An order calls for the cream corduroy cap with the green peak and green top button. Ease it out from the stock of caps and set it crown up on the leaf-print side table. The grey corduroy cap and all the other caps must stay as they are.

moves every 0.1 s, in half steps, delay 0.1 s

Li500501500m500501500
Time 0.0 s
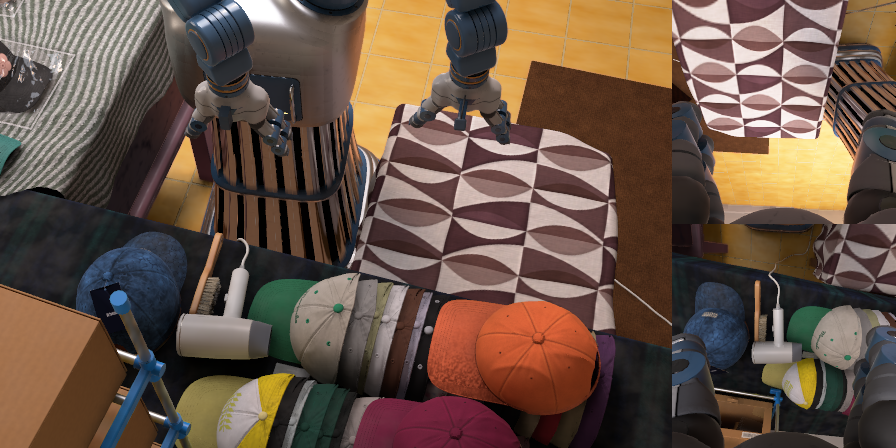C557 R460779475500600500599500485115t500428616i515570617m485570617e419693532 L549797493500600500401500515115t500572616i515429617m485429617e528684540

R500502493498494501500 L497500495499500503500t500495500i500506500m500506500
R499506484492486503500 L490500488499502506500t500488500i500512500m500512500
R500512474489480505500 L483502477500502507500t500488500i500512500m500512500
R500516467487474506500 L476502470499504510500t500489499i500511499m500511499
R501518461484470505500 L470504460497504514500t500490499i500511499m500511499
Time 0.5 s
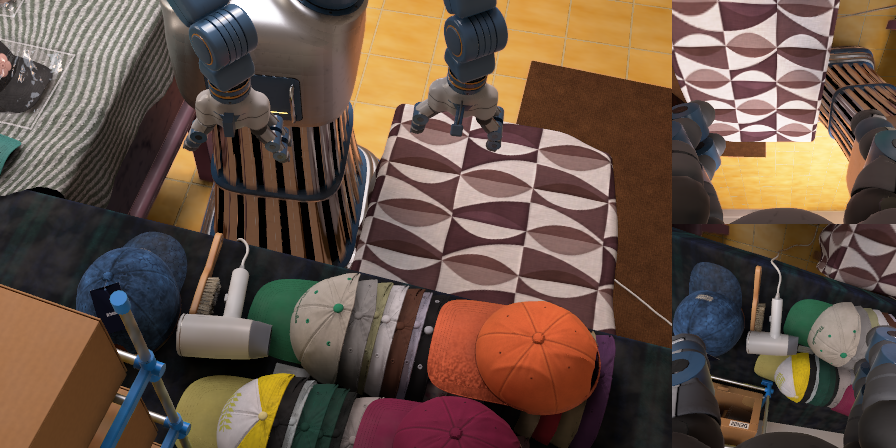C557 R460781469497600493600503500115t500428616i515570617m485570617e420695530 L545797488494600500402495517095t500560616i515442618m485442618e528685536

R501520461483470506500 L464504452496504517500t500489500i500511500m500511500
R501520464484470508500 L459506448496506519500t500488500i500512500m500512500
R501522464484470508500 L457508444496506519500t500488500i500512500m500512500
R500526462483470506500 L457508444496506519500t500488500i500512500m500512500
R500528462484470505500 L456510443496506519500t500488500i500512500m500512500
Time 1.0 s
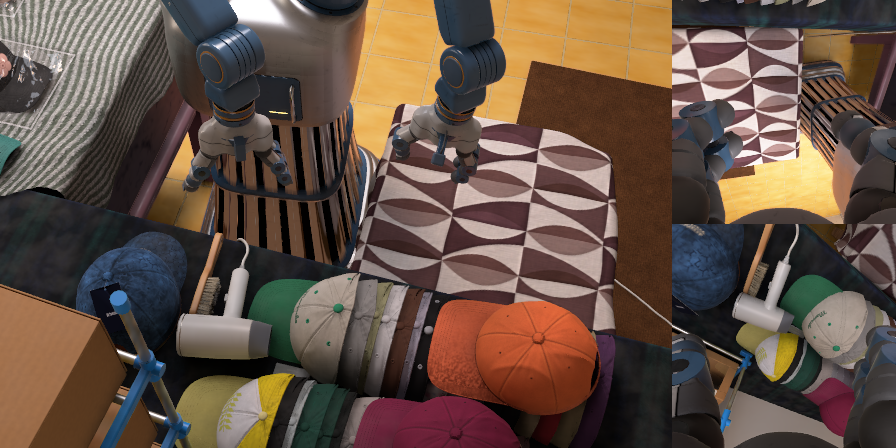C557 R460789458495597474594513530115t500428616i515570617m485570617e422698527 L533799472475597497406477523061t500543616i515459617m485459617e529691527

R500530462484470505500 L458514441496506519500t500488500i500512500m500512500
R500532462483470506500 L459516443495506522500t500488500i500512500m500512500
R500538462483470506500 L458518446495506522500t500494500i500504500m500504500
R502540463483470506500 L458522446496506519500t500493498i500505499m500505499
R500546462484470508500 L460524449496506517500t500497500i500503500m500503500
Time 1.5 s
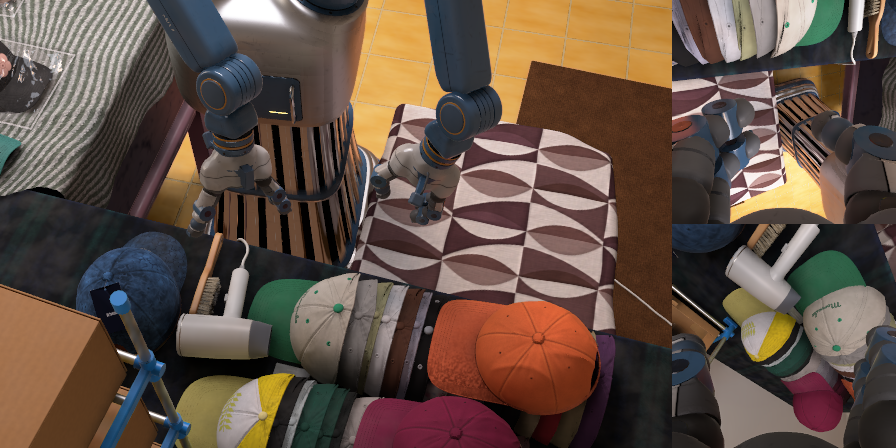C557 R460798448499592460582523552115t500428616i515570617m485570617e424704522 L522804458458591496413461529039t500532616i515469617m485469617e530702515

R500550462485470507500 L465526453496504517500t500497499i500503499m500503499
R500556462484470505500 L469528458495504515500t500491496i500508497m500508497
R500560460483470506500 L470530460497504514500t500498500i500502500m500502500
R499564461483470506500 L470532460497504514500t500497499i500503499m500503499
R500570462483470506500 L470532460497504514500t500492497i500507498m500507498
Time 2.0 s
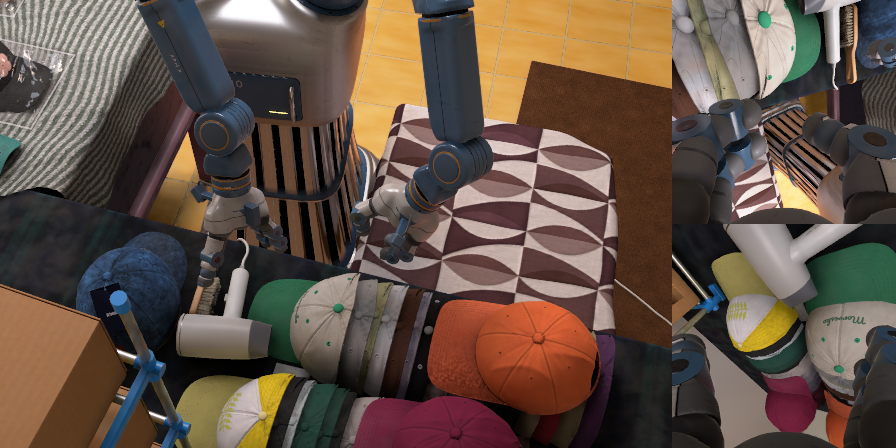C557 R460817436507584447560539570115t500428616i515570617m485570617e430715515 L512813444445583496421449534028t500526614i515475616m485475616e531716504

R500566467484474505500 L475526468498504511500t500500501i500500501m500500501
R501554476489478505500 L482520476496502509500t500495499i500504499m500504499
R502540477490480504500 L486516483498502508500t500505503i500496502m500496502
R502528477489484502500 L489512486499502506500i500498501m500498501
R500522481492490503500 L491508489
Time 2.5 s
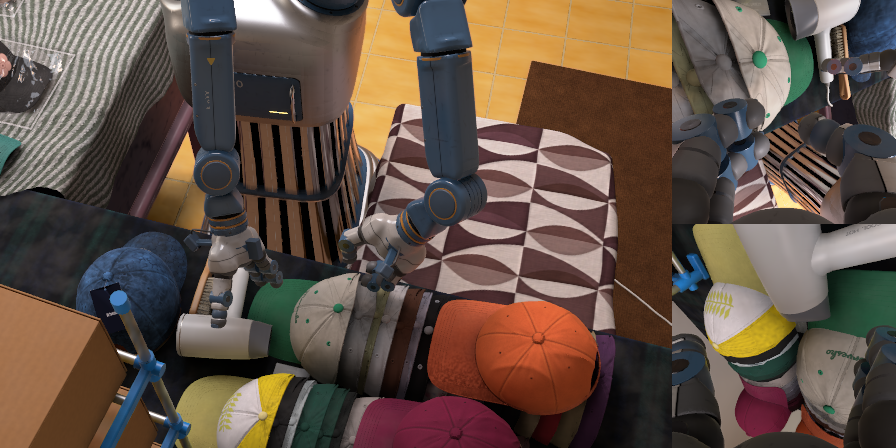C557 R460829429515580441545547576115t500428616i515570617m485570617e453729514 L508818438438579497426444537026t500524615i515476617m485476617e531726499

R499512491 L494504494499500503500
R500504500497498499500
hold
hold
R500514500 L497502499
